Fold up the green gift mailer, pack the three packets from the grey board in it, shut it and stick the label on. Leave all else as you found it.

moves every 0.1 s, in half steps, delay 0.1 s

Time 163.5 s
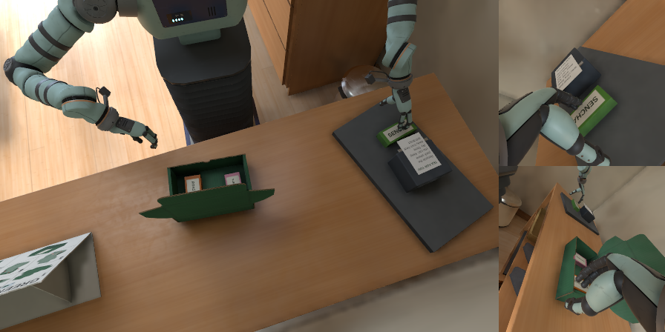C570 R418706348508599490596490476029t513518605i518560605m503560605e332684394 L602725376499600502451498587081t513511603i518412605m504410606e584641458

hold
hold
hold
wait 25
L511506494489500493500
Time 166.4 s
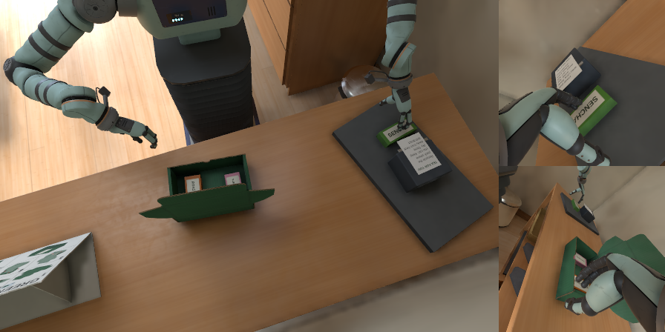C570 R418706348508599490596490476029t513518605i518560605m503560605e332684394 L602725376499600502451498587081t513511603i518412605m504410606e584641458

L520516486479500489500
L517520483477500489500
L512520481479500490500
L509518484486500492500
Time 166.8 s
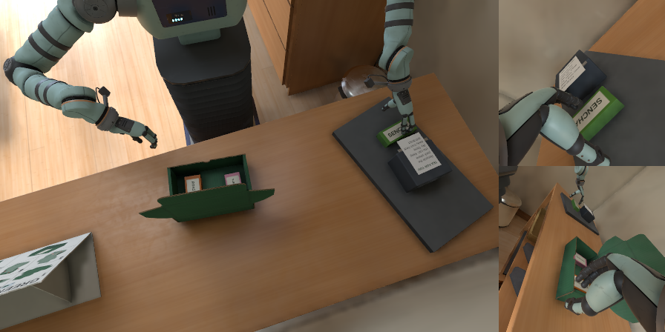C570 R417706348508599490596489476029t513518605i518560605m503560605e332684394 L605728373505599490451511586081t513511603i518412605m504410606e585646459

L507516489497500497500
L502514495503500501500
L499512498508500504500
L498506501
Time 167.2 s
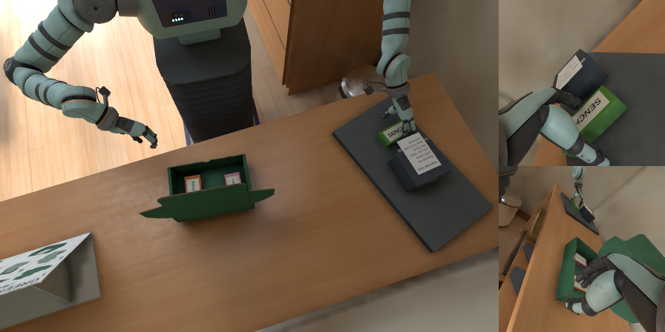C570 R418706348508599490596490476029t513518605i518560605m503560605e332684394 L607733370508599486451516586081t513511603i518412605m504410606e585653458

hold
hold
hold
Li500499499
R494498496500498500500 Lt500491502i500503501m500503500
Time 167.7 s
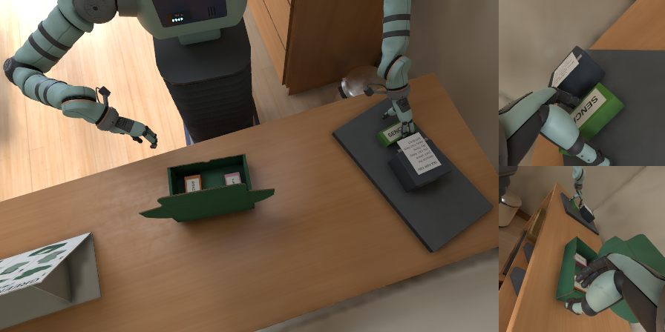C570 R418706348508599490596489476029t513518605i518560605m503560605e332684394 L607734370507599488451513586081t513511603i518412605m504410606e585653457

R482498475501492497500 Lt500490502i500501501m500505500
R470496453501488496500 Lt500491501
R461496440500484494500 Lt500495500m500504500
R458498437502482493500 Lt500496500i500499500m500504500
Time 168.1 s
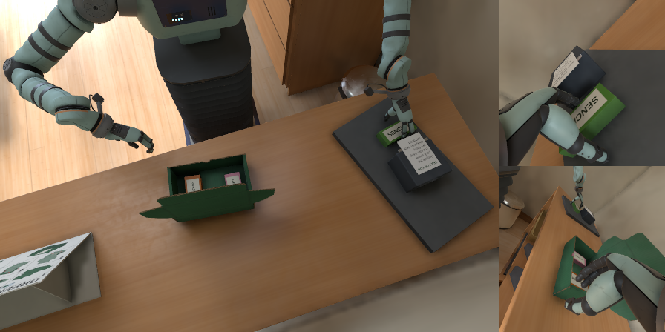C570 R414706343510599491597488481029t513518605i518560605m503560605e332684393 L607734370507599488451513586076t513502605i518414605m504414605e585653457

R463498445502486495500 Lt500496500m500504500
R472496459501490497500 Lt500495500m500504500
R486496480499494498500 Lt500495500m500505500
Lt500495500m499500500
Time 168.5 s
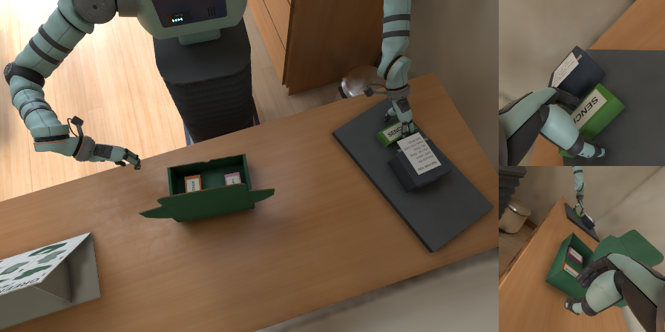C570 R407706330515599494598484491029t513518605i518560605m503560605e335683389 L607734370507599488451513586070t513497605i518413605m504418605e585653457

Lt500495500m500499500
Lt500495500
R498498501 Lt500495500
Lt500496500
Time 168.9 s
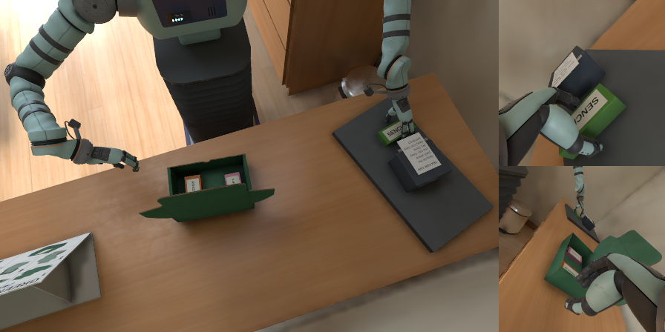C570 R407706330516599494598484492029t513518605i518560605m503560605e335683388 L607734370507599488451513586064t513492605i518413605m504419605e585653457

Lt500496500
hold
Lt500497500
L498490505
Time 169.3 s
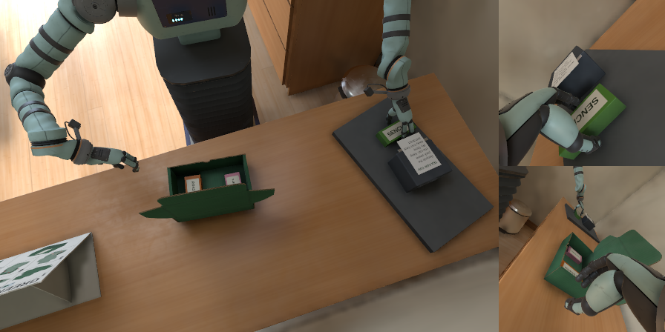C570 R407706329516599494598484492029t513518605i518560605m503560605e335683388 L607734370507599488451513586059t513487605i518413605m504419605e585653457

L494466513t500498500
L488438519500504500500t500498500
L485410523500514500500
L476400517500526500500t500498500
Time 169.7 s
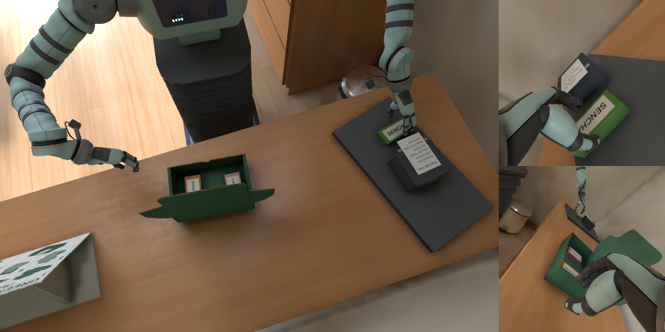C570 R407706329516599494598484492029t513518605i518560605m503560605e335683388 L606725373507599488453514587057t513485605i518413605m504418605e585646459

L445418495500536500500
L415446472500542500500t500498500
L399474458501544502500
L393492452501542502500t499498500
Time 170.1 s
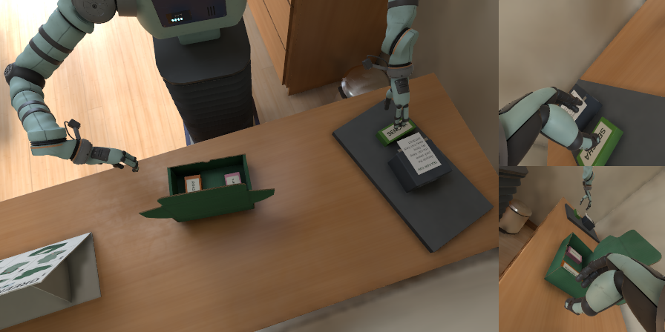C570 R406706329516599494598484492029t513518605i518560605m503560605e335683388 L592710369504599487479513597056t513483605i518413605m504418605e581629459

L392498448499540503500
L392498448499540503500t500498500e516570469
L392496448500540500500t500498500
L392496448500540500500t500498500
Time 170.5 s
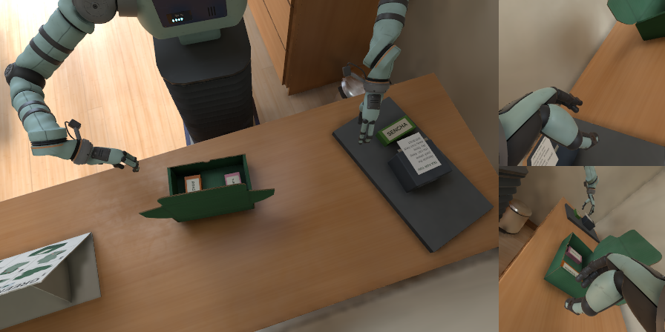C570 R407706329516599494598484492029t513518605i518560605m503560605e335683388 L569710357499599487509513599054t513482605i518413605m504418605e584642455

L392498448499540503500t500498500
L392498448499540503500t500498500
L394496449500540500500t500498500
L392496450500540500500t500498500
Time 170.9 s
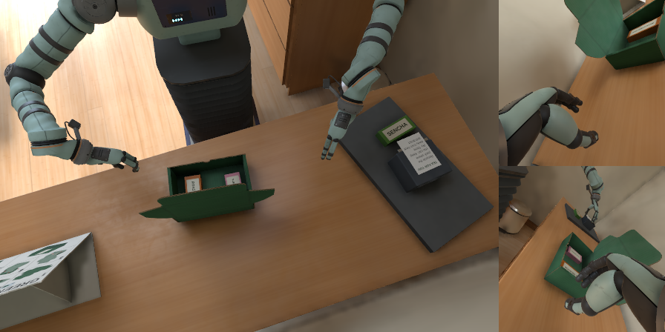C570 R407706329516599494598484492029t513518605i518560605m503560605e335683388 L545710345495599488538513591052t513479605i518413605m504418605e585658441

L392496448498540501500t500498500
L394496449498538501500t500498500
L392498456498538501500t500498500
L389498464498540501500t500498500
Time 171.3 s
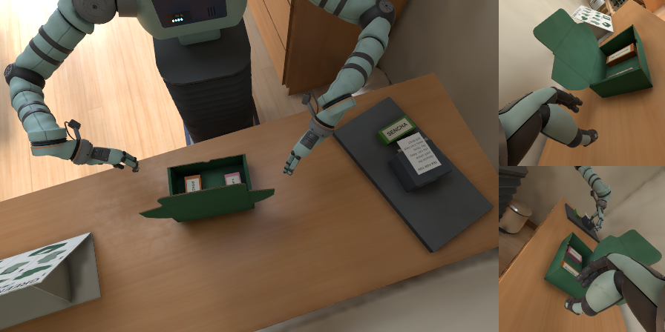C570 R407706329516599494598484492029t513518605i518560605m503560605e335683388 L521710333492599490564513576049t513477605i518413605m504418605e578669421

L386500474500540500500t500498500
L384502481500538500500t500498500
L383500483498538501500
L383500483499538503500
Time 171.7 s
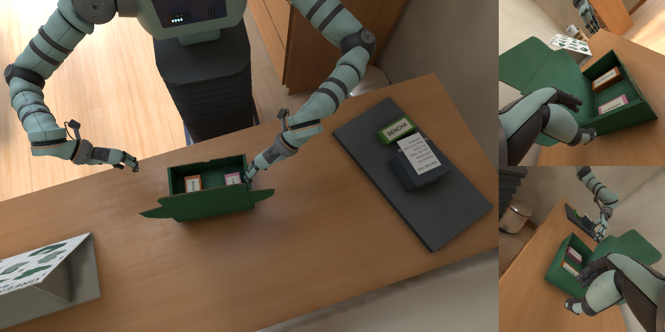C570 R406706329516599494598484492029t513518605i518560605m503560605e335683388 L496711327490599493584512553047t513475605i518413605m504418605e564674402

L383502483500540500500t500501500i500502501m500501500
L388506484500538500500t500495498i500506502m500503500
L402528487498532501500t499499500i500504500m500505500
L422550490498526501500i500503500
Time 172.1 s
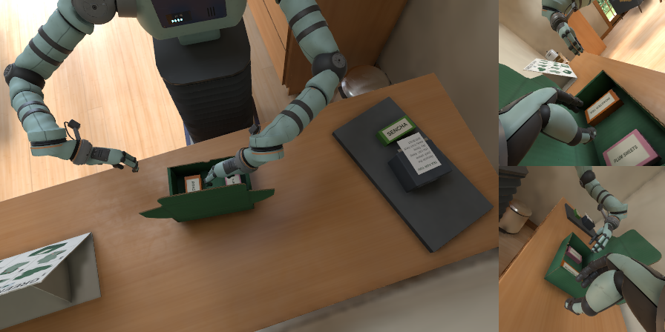C570 R406706329516599494598484492029t513518605i518560605m503560605e335683388 L470713322488599497596513526043t513473604i518416606m504420605e545676387

L460564495498514501500i500501499m500505500
L492564501i500503500m500505500
L503538503t500498500i500504500m500505500
Li500504500m500505500
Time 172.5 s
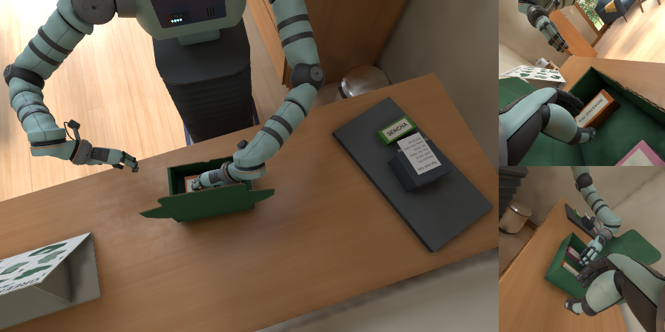C570 R406706329516599494598484492029t513518605i518560605m503560605e335683388 L462727321487599498598513517038t512474605i518420606m504426605e532683384

Lt500497500i500504500m500505500
L501498504500500500500t500497500i500504500m500505500
Li500504500m500505500
Lt500497500i500504500m500505500
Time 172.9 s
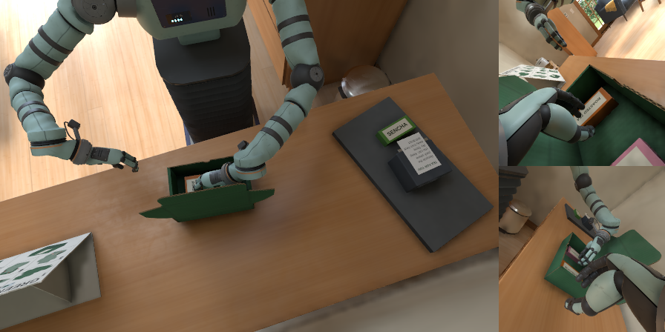C570 R406706329516599494598484492029t513518605i518560605m503560605e335683388 L462727321487599498598513517030t512470605i518425606m504432605e531684384

Lt500497500i500504500m500505500
Lt500497500i500504500m500505500
Lt500496500i500504500m500505500
Lt500496500i500504500m500505500
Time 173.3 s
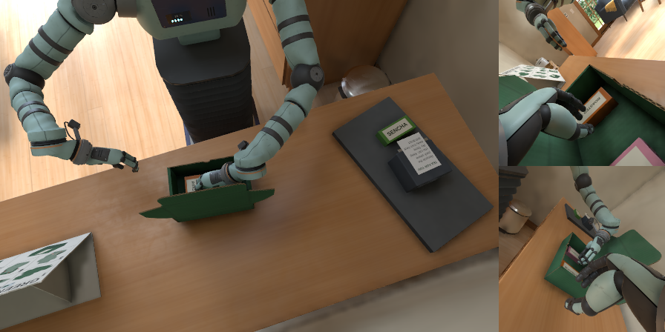C570 R406706329516599494598484492029t513518605i518560605m503560605e335683388 L463727321487599498598513517021t513467605i518430606m504438605e531684384

Lt500496500i500504500m500505500
Li500505500m500506500
Li500505500m499505500
Li500505500m499506500
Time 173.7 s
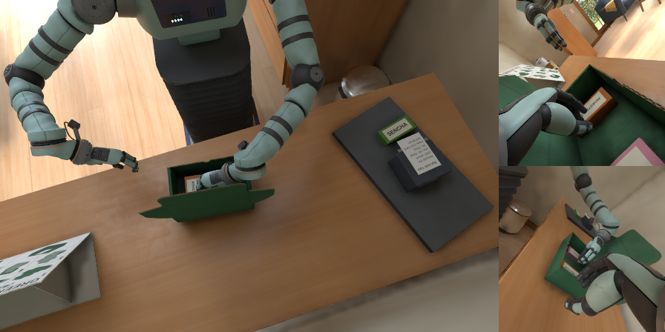C570 R406706329516599494598484492029t513518605i518560605m503560605e335683388 L463727321487599498598513517012t513463605i518435606m504444606e531684384

Li500506500m500506500
Li500506500m500506500
L501494502t500503500i500510500m500502500
L507468502t500514500i500504500m500494500
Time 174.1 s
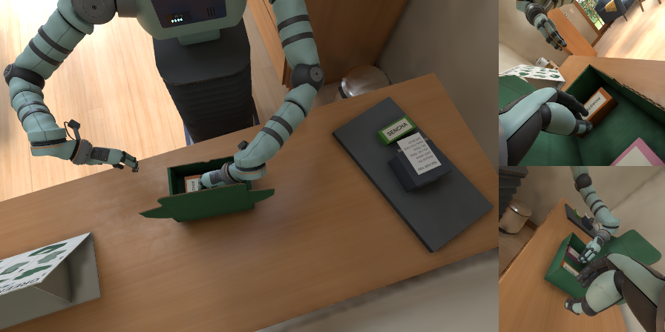C570 R406706329516599494598484492029t513518605i518560605m503560605e335683388 L463727321487599498598513517005t513463605i518441606m503451606e531684384

L518432504499498498500t500519500i500496500m500488500
L553430510499484498500t500521500i500488500m500485500
L592454518500468500500t500521500i500483500m500484500
L616474521501460502500t500520500i500482500m500484500
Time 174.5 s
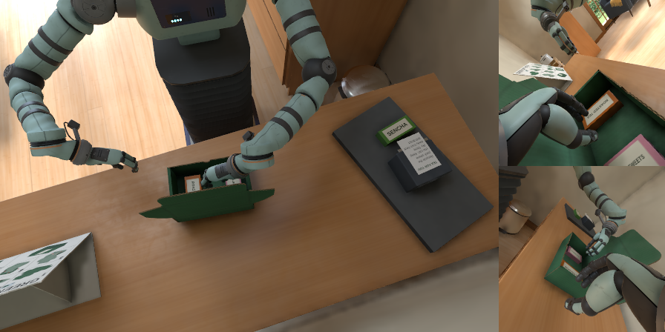C570 R406706329516599494598483492029t513518605i518560605m503560605e335683388 L471716322489599496596512526032t513482605i518438606m503438606e539679385

L623482523501458502500t500520500i500482500m500482500
L622484524502458499500t500517499i500485499m500480499
L619484522502458499500t500514498i500490499m500485499e580472568
L620486524502458499500i500493498
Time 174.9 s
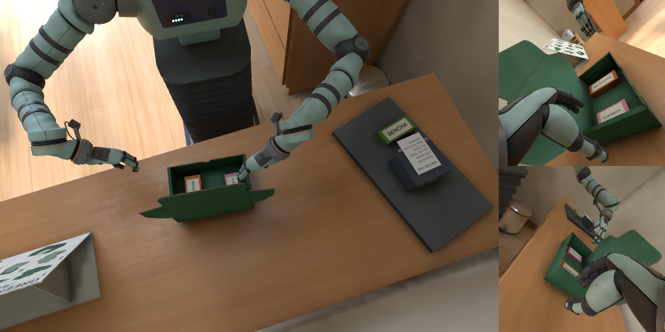C570 R407706329516599494598484492029t513518605i518560605m503560605e335683388 L497712327490599493583512555076t513505605i518416606m503416606e561676399

L619486529500460500500
L616488538500460500500
L613492548502458499500
L610496556502458499500
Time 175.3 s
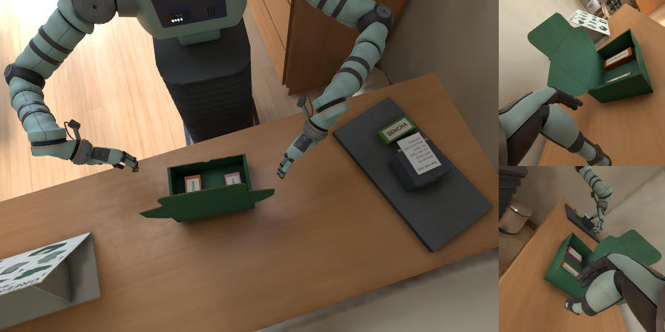C570 R406706329516599494598484492029t513518605i518560605m503560605e335683388 L523710334492599490561513578081t512511603i518414605m503411605e576669417

L609496558500458500500
L607496559500460500500
L607496559500460500500
L606496557502458499500
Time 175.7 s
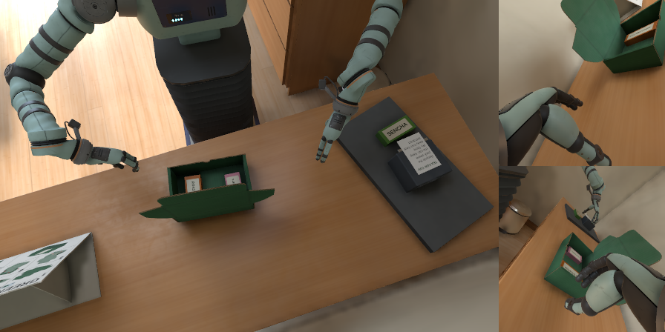C570 R407706329516599494598484492029t513518605i518560605m503560605e335683388 L547709347495599488533513593081t512511603i518414605m503411605e584659439

L606496557502458499500
L607496559499458498500
L607496559499458498500
L607496559502460499500
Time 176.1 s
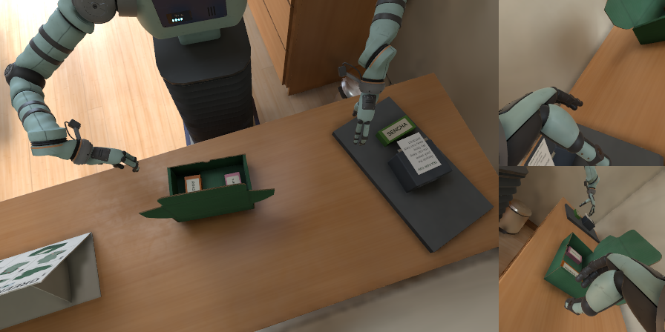C570 R407706329516599494598484492029t513518605i518560605m503560605e335683388 L571709360499599487502513599081t512511603i518414605m503411605e585642454

L607496559502460499500
L607500559502456499500
L604506558499454498500
L575530543499460498500
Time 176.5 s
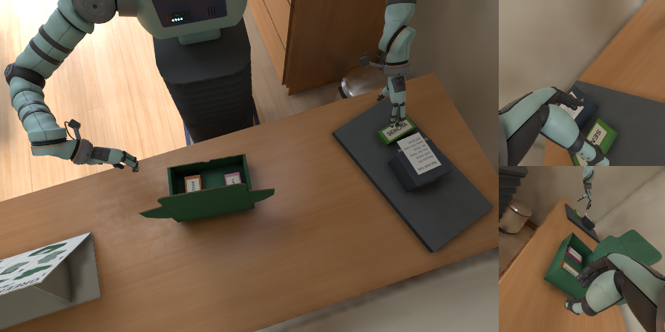C570 R407706329516599494598484492029t513518605i518560605m503560605e335683388 L595709373503599488470512595081t512511603i518414605m503411605e580627460

L535558521502466499500
L510550505502478499500
L500520500499490498500
hold
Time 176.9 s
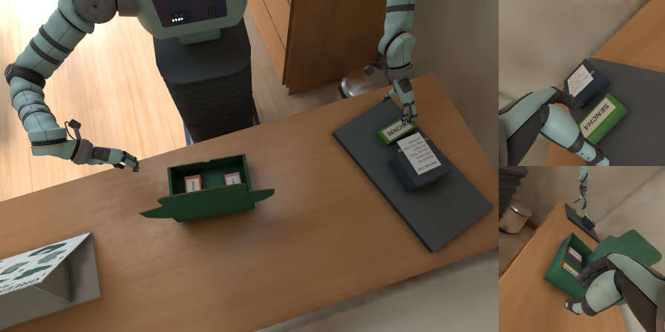C570 R407706329516599494598484492029t513518605i518560605m503560605e335683388 L603719377505599490451512587081t512511603i518414605m503411605e582632460

hold
hold
hold
L500526489497498499500
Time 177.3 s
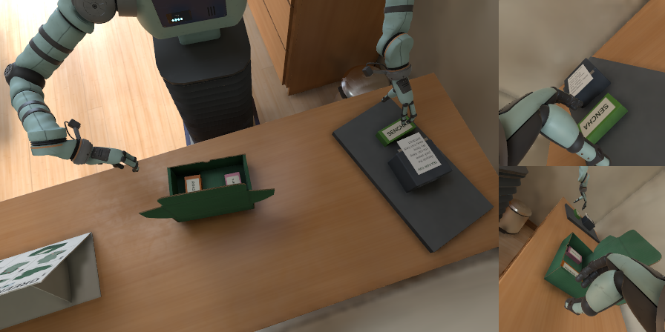C570 R407706329516599494598484492029t513518605i518560605m503560605e335683388 L602719377506599489451512586081t512511603i518414605m503411605e582632460

L503552478
L507550474497498497500
L510536475495498498500
L508522482
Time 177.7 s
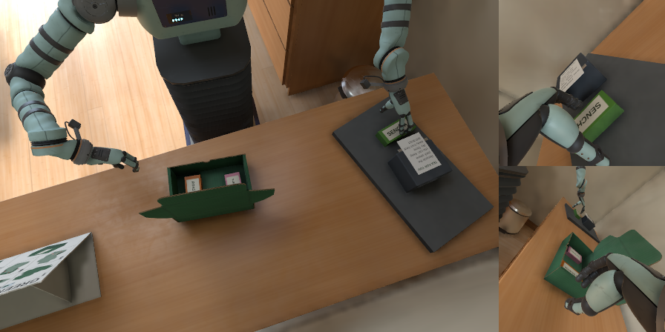C570 R407706329516599494598484492029t513518605i518560605m503560605e335683388 L604729372507599488450514585081t512511603i518414605m503411605e584643458

L505516490
L503514497503500501500
L501512502505500502500
L493506511505500502500
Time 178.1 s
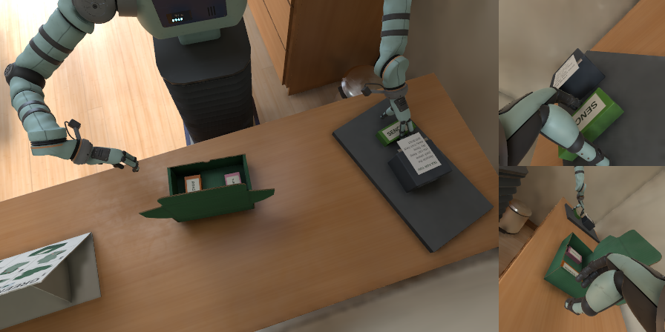C570 R407706329516599494598484492029t513518605i518560605m503560605e335683388 L605733370507599488449514585081t512511603i518414605m503411605e585650456

L489500521505500502500i500496499
L484498527508500504500
L482498528508500504500i500498499
L484498527508500505500
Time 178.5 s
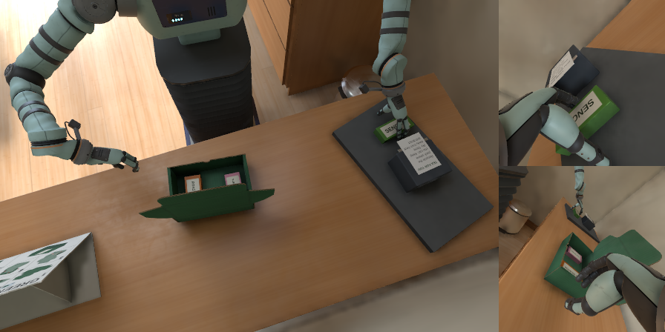C570 R407706329516599494598484492029t513518605i518560605m503560605e335683388 L603734374505600493449509586081t512511603i518410604m503411605e585648456

L489498523508500505500
L503498501510500505500
L515500482511500507500i500502501
L513502483508500505500
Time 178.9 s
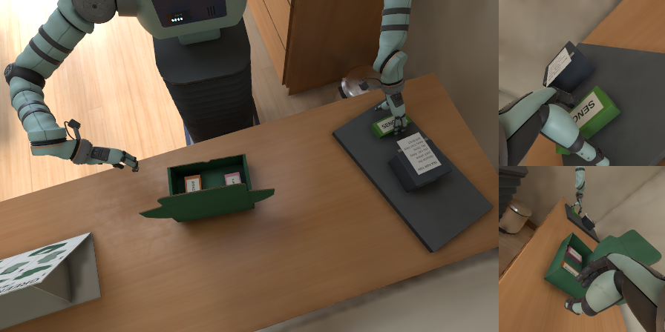C570 R406706329516599494598484492029t513518605i518560605m503560605e335683388 L602733376501600499449501586081t513511603i518411604m503411605e585645456

hold
L500496500
hold
Lt500497501i500503501m500504500
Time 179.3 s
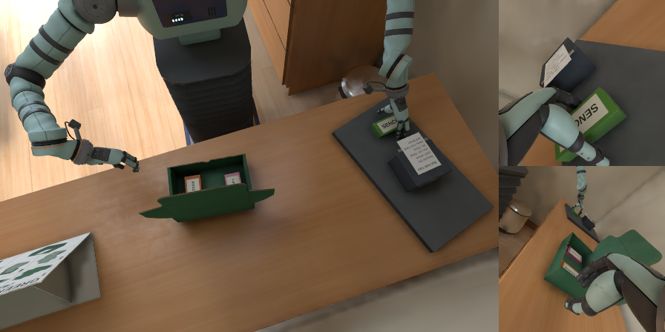C570 R407706329516599494598484492029t513518605i518560605m503560605e335683388 L603734374499600502449498586081t513511603i518411604m503411605e585647454

L500496500499506498500t500495501i500505501m500506500
L504496499497510499500m500506500
L506494498498512501500t500495500i500505500m500506500
L504494499500510500500t500494500i500505500m500506500
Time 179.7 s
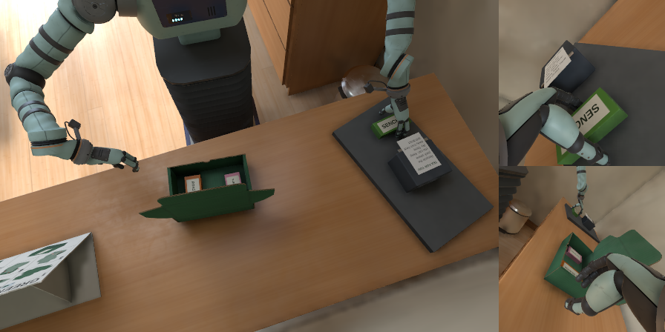C570 R407706329516599494598484492029t513518605i518560605m503560605e335683388 L604734374499600501453499588077t513506604i518416605m503416605e585647454

L503496501500506500500t500494500m500506500
Lt500494500i500505500m500506500
Lt500494500i500504500m500505500
Lt500494500i500504500m500505500
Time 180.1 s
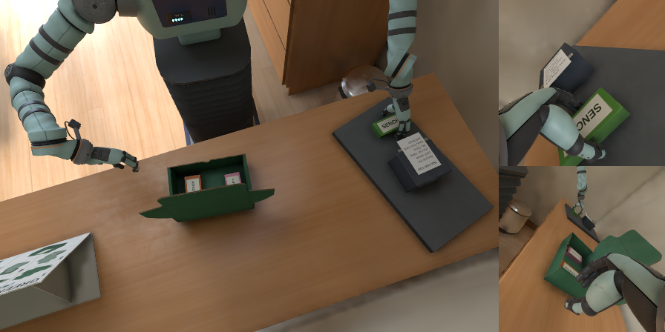C570 R407706329516599494598484492029t513518605i518560605m503560605e335683388 L605734374499600501457499590064t513499604i517422605m503424605e585647454

Lt500494500i500504500m500505500
Lt500494500i500505500m500505500
Lt500495500m500505500
Lt500495500i500505500m500505500
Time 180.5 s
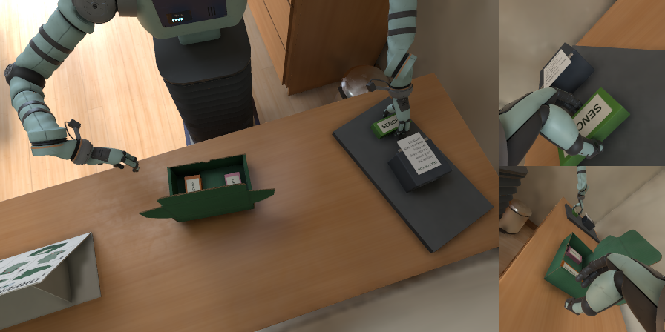C570 R407706329516599494598484492029t513518605i518560605m503560605e335683388 L605734374499600501457499590052t513492604i517427605m503429605e585647454

Lt500500501i500505500m500505500
Li500505500m500499500
Li500505500m500499500
Li501500500m500501500
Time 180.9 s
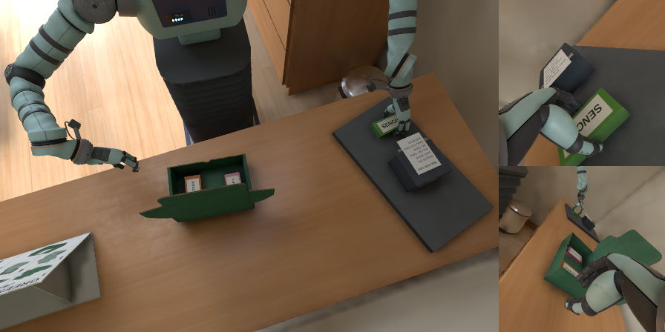C570 R407706329516599494598484492029t513518605i518560605m503560605e335683388 L605734373499600501457499590049t513493605i517432605m503431605e585647454

Lt500491499i500504500m500504500
Lt501484498i500508499m500506499
Lt501480497i499512498m500507499
L498494501
L497482503t501480497i500514498m500509499
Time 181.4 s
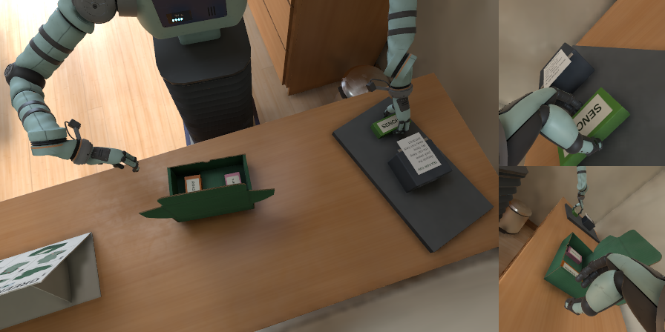C570 R407706329516599494598484492029t513518605i518560605m503560605e335683388 L604734374499600501457499590045t513490605i517433605m503433605e585647454

L494466507
L493452511
L493448511
L495464508
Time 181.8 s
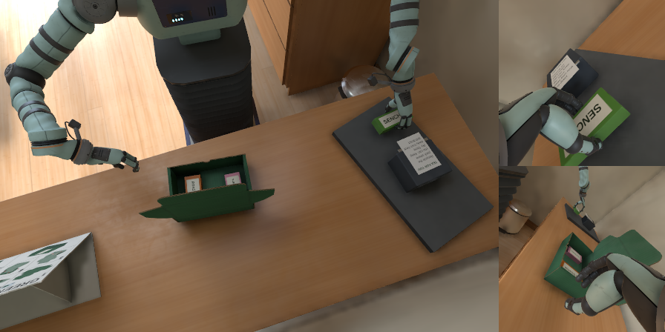C570 R407706329516599494598484492029t513518605i518560605m503560605e335683388 L604726375499600501457499590044t513490605i518434605m503434606e584642456

L497486503
hold
hold
L499496503
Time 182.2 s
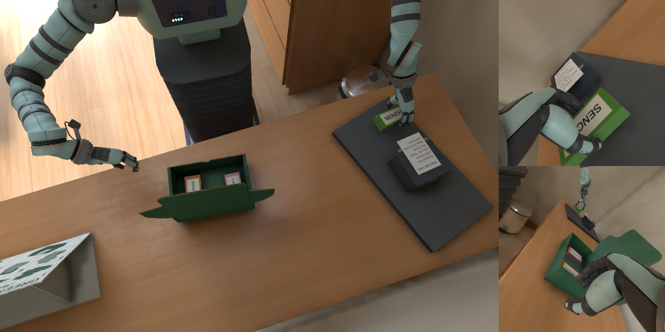C570 R407706329516599494598484492029t513518605i518560605m503560605e335683388 L603724375499600501457499590044t513490605i518434605m503434606e584638457

hold
hold
L499494503
hold
L499496503
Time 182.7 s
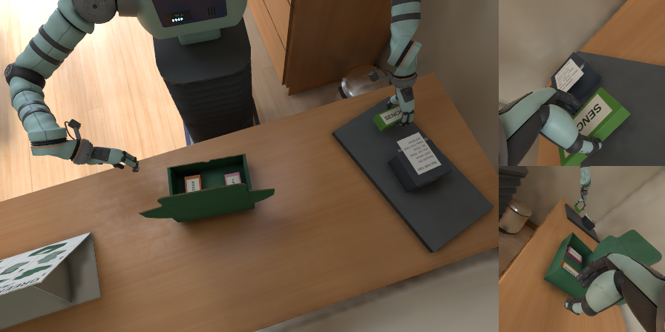C570 R407706329516599494598484492029t513518605i518560605m503560605e335683388 L603723375499600501457499590044t513490605i518434605m503434606e584638457

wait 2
L491454510500510500500
L477414513500522500500
L443422495499532498500
L410450469500540500500
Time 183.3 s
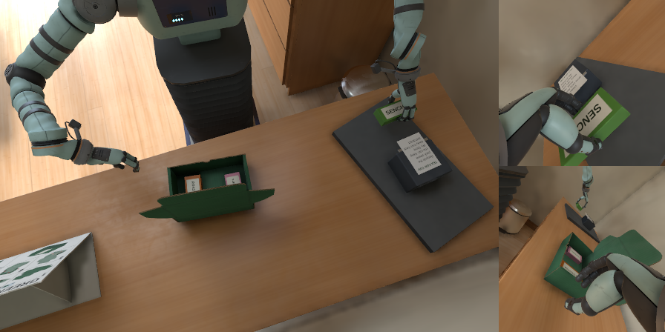C570 R407706329516599494598484492029t513518605i518560605m503560605e335683388 L602715377499600501464499593044t513490605i518434605m503434606e582631459

L397476451501542502500
L391492442500542500500
L391498440500540500500
L391496442499540503500e512556446
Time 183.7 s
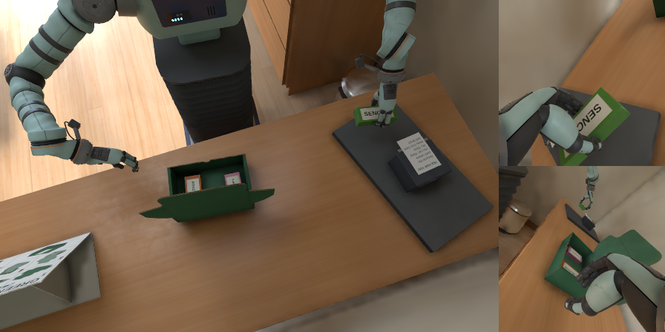C570 R407706329516599494598484492029t513518605i518560605m503560605e335683388 L580709367500600502494498600044t513490605i518434605m503434606e583634456

L390496444499540503500
L390496444500540500500
L389496443500540500500
L391496442498540501500
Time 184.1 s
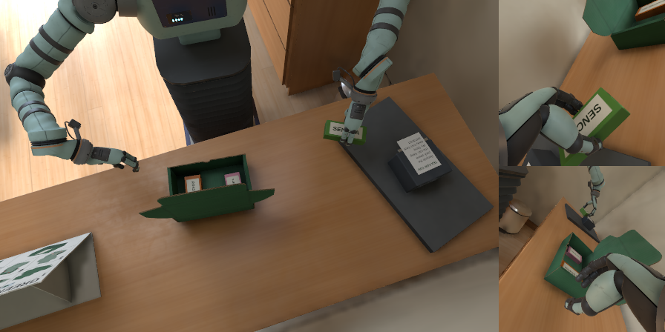C570 R407706329516599494598484492029t513518605i518560605m503560605e335683388 L557709353501600502524498597044t513490605i518434605m503434606e585647443

L392498444498540501500
L392498444498540501500
L393496446498540501500
L392496448498540501500
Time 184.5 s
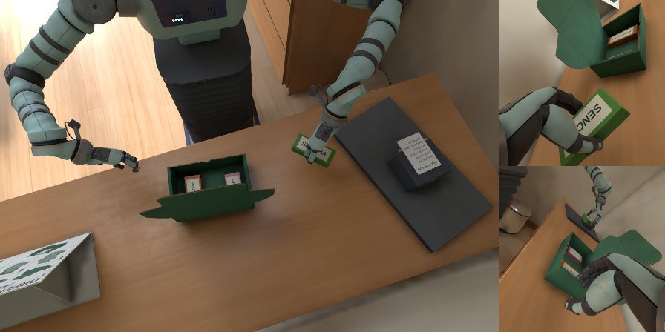C570 R407706329516599494598484492029t513518605i518560605m503560605e335683388 L533709340501600501552498585044t513490605i518434605m503434606e580659423

L386498457500540500500
L384500468500540500500
L381500478499540503500
L381500482499540503500
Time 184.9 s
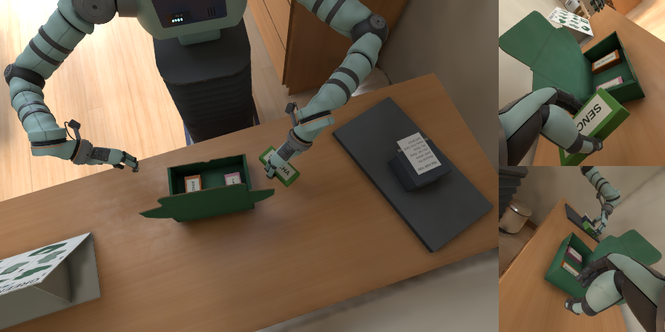C570 R406706329516599494598484492029t513518605i518560605m503560605e335683388 L508710329502600501576498565044t513490605i518434605m503434606e568666403

L381500482498540501500
L381502482498538501500
L379504485498540501500i499513498m501508498
L386512486498538501500
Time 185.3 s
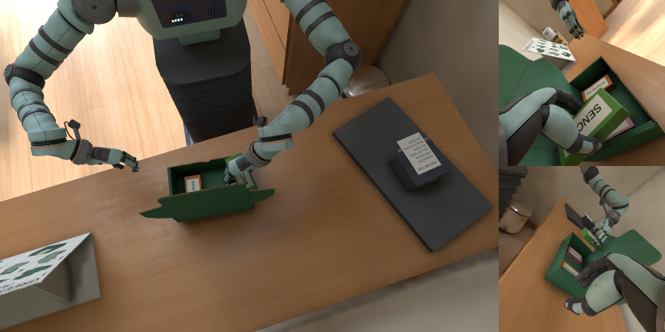C570 R406706329516599494598484492029t513518605i518560605m503560605e335683388 L482711324501600501592498539044t513490605i518434605m503434606e549669387

L417544490498526501500
L454574496498514501500
L483578500498506501500
L501564502
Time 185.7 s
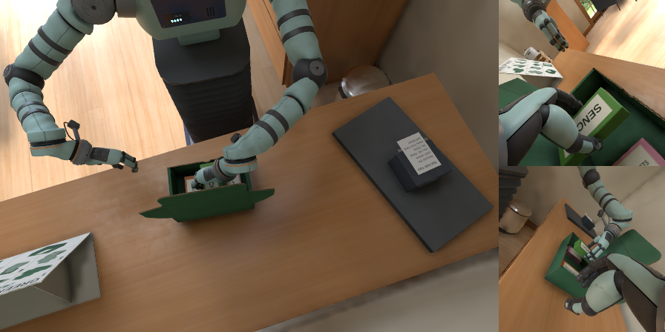C570 R406706329516599494598484492029t513518605i518560605m503560605e335683388 L462721321502600501598498518044t513490605i518434605m504434606e530675380

L505534502
hold
hold
L503496503500500500500
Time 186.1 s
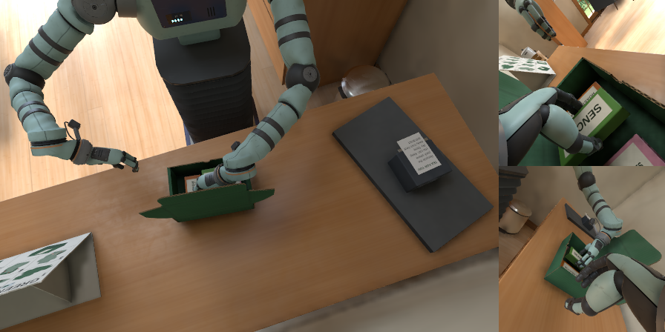C570 R406706329516599494598484492029t513518605i518560605m503560605e335683388 L462730321501600500598499517044t513490605i518434605m504434606e527680381

hold
L503500501
L505512502
L506524504
